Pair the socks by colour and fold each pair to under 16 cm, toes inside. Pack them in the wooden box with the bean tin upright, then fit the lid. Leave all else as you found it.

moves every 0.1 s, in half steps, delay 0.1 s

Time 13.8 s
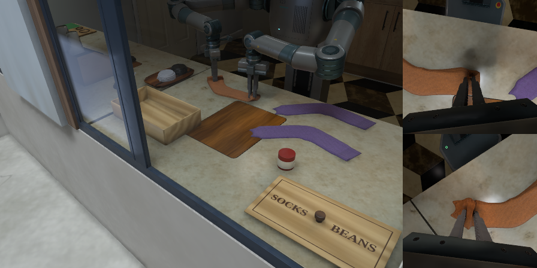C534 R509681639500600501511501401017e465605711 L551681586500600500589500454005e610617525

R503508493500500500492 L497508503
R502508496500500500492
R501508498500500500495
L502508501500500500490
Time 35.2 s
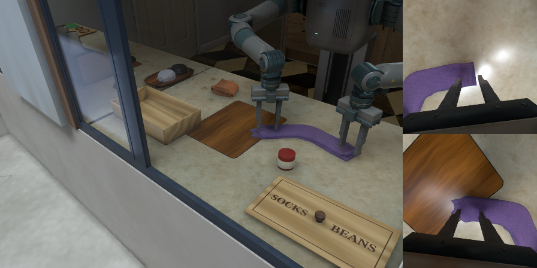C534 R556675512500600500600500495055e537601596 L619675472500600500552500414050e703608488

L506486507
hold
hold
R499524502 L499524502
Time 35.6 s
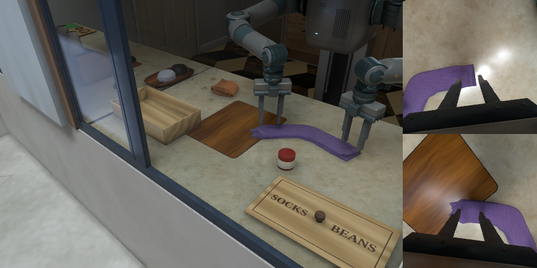C534 R558672515500600500600500495055e535600598 L620672473500600500552500414050e704607488

R501550503 L501548503
R501564503 L501564503
R501558503 L499558502
R501536503 L499536502
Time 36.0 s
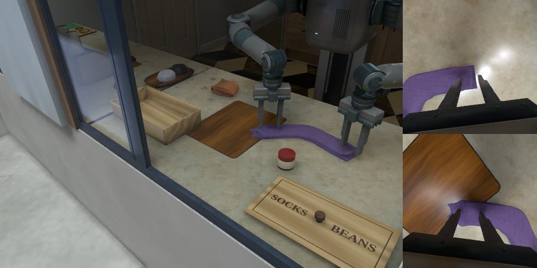C534 R558678515500600500600500495055e536604597 L620678473500600500552500414050e704610489

L500516504
hold
R501510503500500500490 L500510504501500498486
R507510503500500500490 L496510509
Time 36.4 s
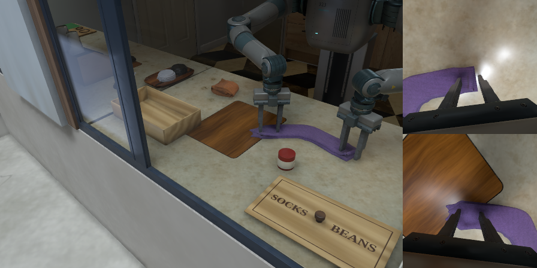C534 R558681515500600500600500495055e536605597 L620681473499600500552501414049e704611489

R516510502500500500490 L495510513499500497485
R523510503501500498490 L491510518
R527510502503500499490 L492510519498500499490
R527510502503500499490 L491510522499500497490e487500499
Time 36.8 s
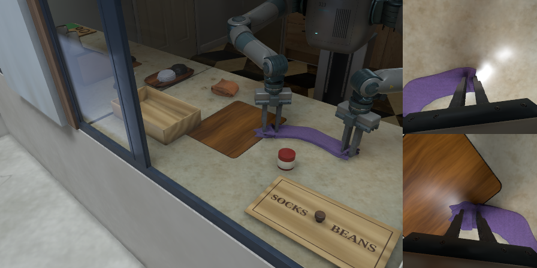C534 R560681515500600499600500495035e537606597 L619681475499600500552501414012e703612489

R527510502501498498490 L492510520499500497494
R518510503500498500490 L492510519501500498494
R512510503501500498490
R506510502501500498492
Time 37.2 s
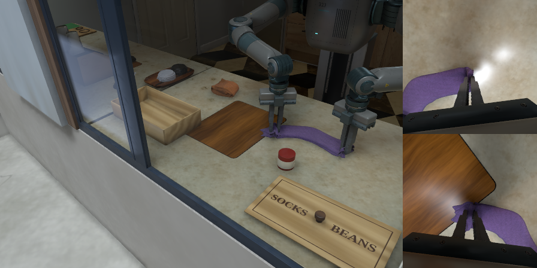C534 R564681515500600500600500495016e538606596 L618681477500600500552500415007e702611489

R503510503501500498492
hold
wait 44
R503504503 L500504504
R506474502 L499474508
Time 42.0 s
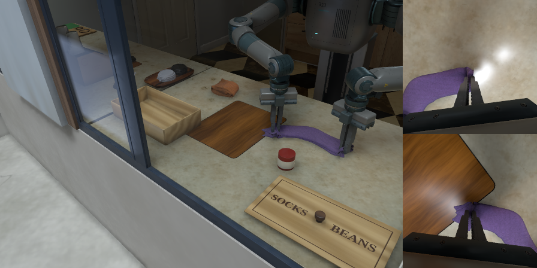C534 R564681515500600500600500495009e538606596 L617681478500600500552500414007e702611489

R510444502 L495444511
R509440504 L495440511
L499456508
R502482505
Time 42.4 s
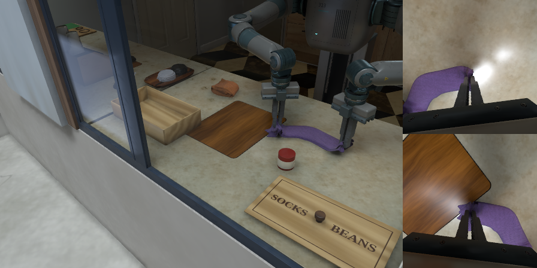C534 R566674515500600500600500495008e538601596 L617674479500600500552500414006e702608488

hold
L499498502
hold
hold
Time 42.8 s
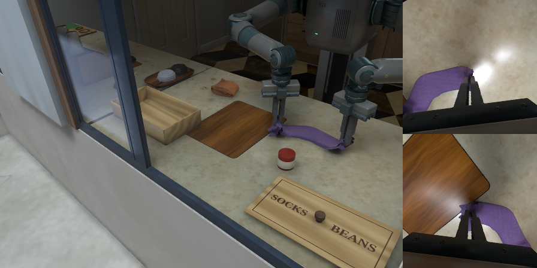C534 R566673515500600500600500495008e538601596 L617674479500600501552500414006e702608488

R526482494496512494500 L498496504502500505500
R552468484493526486500 L498496506506500511500
R574458477491534481500 L496496505509500515500
R580458474489538478500 L496496505511500515500
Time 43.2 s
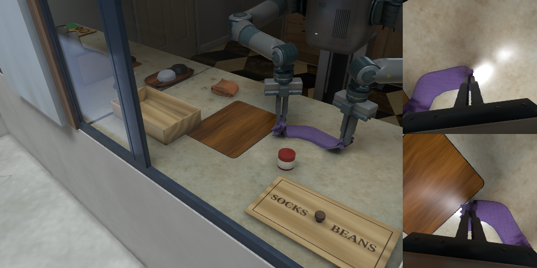C534 R570670513504600497599496487008e538601595 L617673479497600503552504414006e703608488

R580468474489536478500 L496496505509500515500
R575484475491534479500 L496496505509500515500
R574506477493532480500 L496496505507500514500
R572522478495528481500 L496498505508500512500
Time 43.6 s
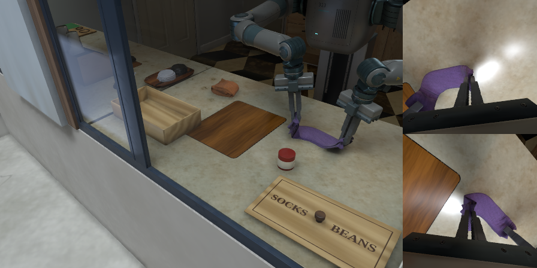C534 R585666508516598489592482466008e540602593 L616673480487599509551514415006e708610489

R569534479495528481500 L497498503506500511500
R570538477495526481500 L496496505507500509500
R569542479495526481500 L498496506507500509500
R565538479495524481507 L498496506507500509500
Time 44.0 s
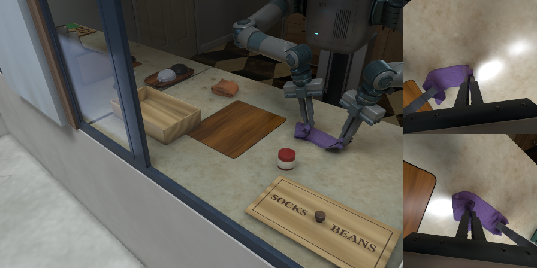C534 R595672504523596485585473454008e543607592 L615673480482598512550520416006e710611489

R544524488496518488500 L498498504
R524506495499510493516
R504492502
R495482507 L498496504
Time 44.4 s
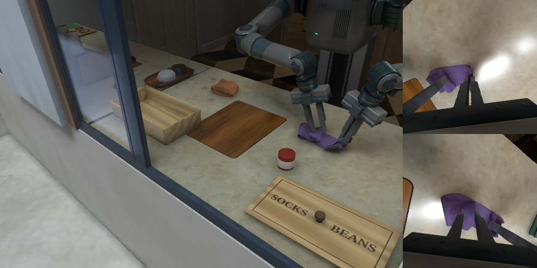C534 R602676501528594481578466447030e545613591 L615673480479597515549524416006e712611490

R478456517 L493486508
R457430530 L486474514498498499500
R431422547 L476464527497494497500
R411434563 L468462536497488492500e462478493
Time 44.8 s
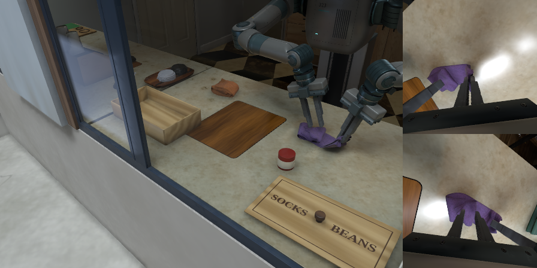C534 R596667505528594481577466447030e540608595 L613670482479597514550523417006e711610489

R396452574 L461464547496484490500
R388464579 L460466551496480488500
R385468580 L460468555497478486500
R386470578 L460470555495478485500
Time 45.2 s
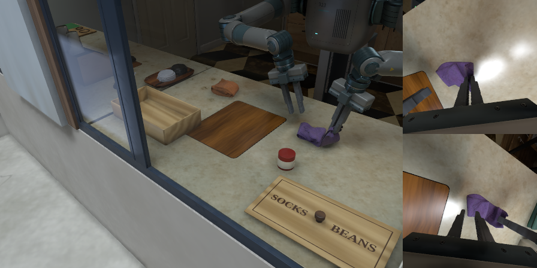C534 R578660517528594480577466447030e526605608 L607664490484598510560518422006e702607488

R396472574504500506500 L458480556495478485500
R409476564508500512500 L456496555495480487500
R427478552512500518500 L456516555496480488500
R439482544517500522500 L458532556496480490500
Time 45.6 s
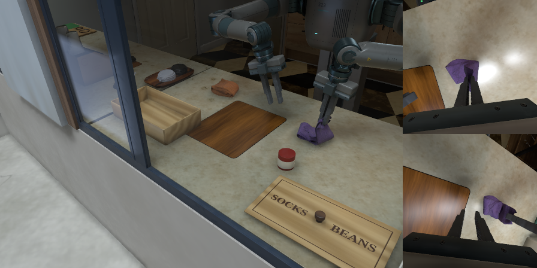C534 R564656527525595482579470446030e519602618 L601663498491599506569511429006e693605488

R447482539519500527500 L456540555496480490500
R450484538521500528500 L456544555494480489500
R451482536520500530500 L456544555494480489500
R451484534519500527500 L459542552493480491511
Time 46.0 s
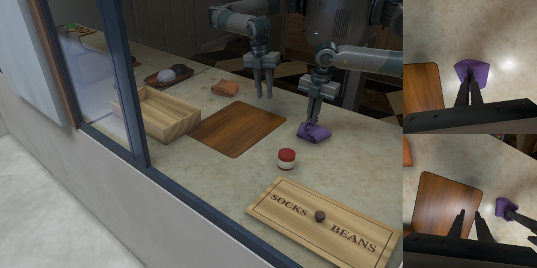C534 R554653534509599494582490443030e519594618 L592670508498600502578503438006e677609490

R466486525513500521500 L470526537
L485510522497492497517
L494494508
L501484503500498500513e498490499
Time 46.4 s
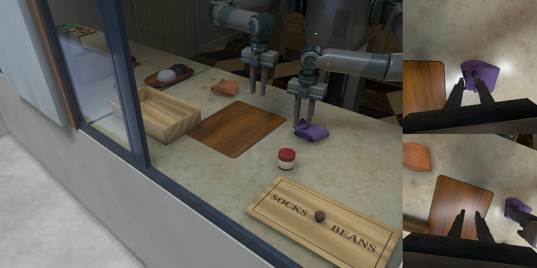C534 R549652537500600500582500443030e519590617 L589674512500600500582500443035e671610492

L508450497e504470495
L517414490500500500512e515450491
R501498503 L523384486
L525382486
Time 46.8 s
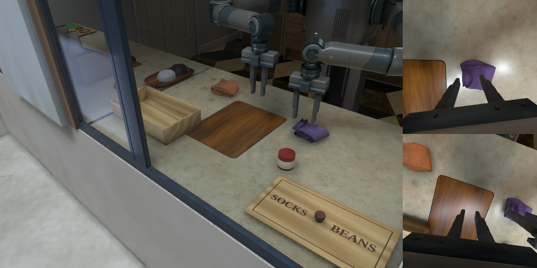C534 R549652537500600500582500443030e520590617 L590665511500600500582500443060e672606491

L518414492
L510452497500500500500
hold
hold
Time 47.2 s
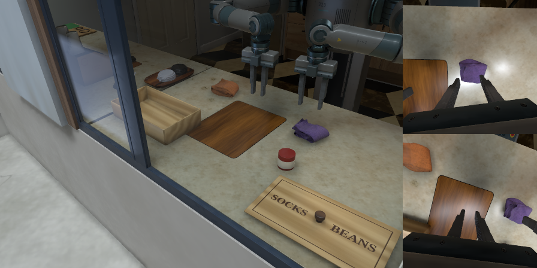C534 R549652537500600500582500443030e519590617 L593652509500600500582500443060e674598490

hold
hold
B502498498
B509494492
B520487483
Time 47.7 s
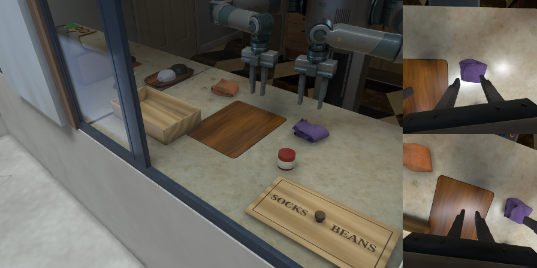C534 R549651538500600500582501443030e519590617 L592652510500600500582500443060e674598490

B530480473
B538474466
B544470460
B547468457
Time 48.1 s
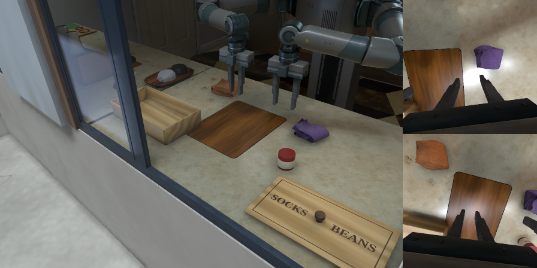C534 R524652544500600500577500436030e504590624 L565652512500600500577500436060e649598487

B548467456
B546468458
B542471461
B536475466
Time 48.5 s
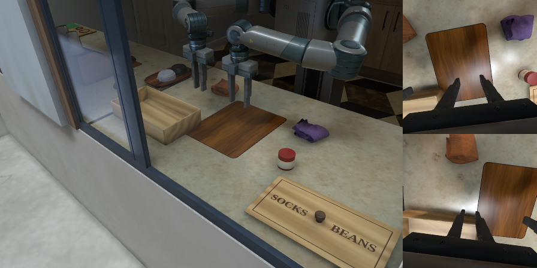C534 R489652558500600500569500427030e479590640 L525652521500600500569500427060e606598485

B528481473
B519488482
B508495492
hold
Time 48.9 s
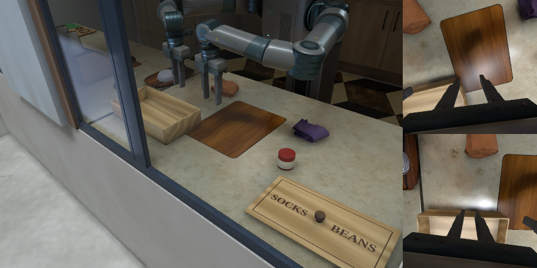C534 R470652568500600500563500423030e464590652 L503652529501600500563499423060e578598487

hold
hold
hold
hold
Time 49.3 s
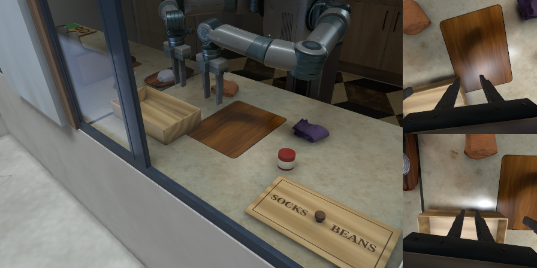C534 R471651567500600500563500423030e464590652 L505652528500600500563500423060e578598487

hold
hold
hold
hold
